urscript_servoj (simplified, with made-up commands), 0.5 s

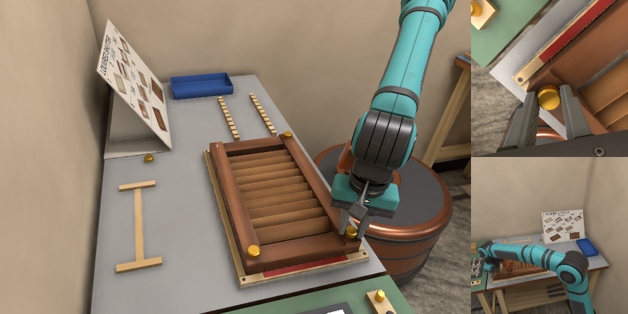R joints -53 11 96 0 73 168, 482 563 70, 0 0 -100, 91 -42 0, 25. Camera 794 966 607, -13 -77 -62, -99 16 2
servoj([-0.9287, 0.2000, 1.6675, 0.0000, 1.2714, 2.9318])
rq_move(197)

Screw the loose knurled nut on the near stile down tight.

servoj([-0.9300, 0.2012, 1.6669, 0.0001, 1.2721, 2.9330])
rq_move(162)
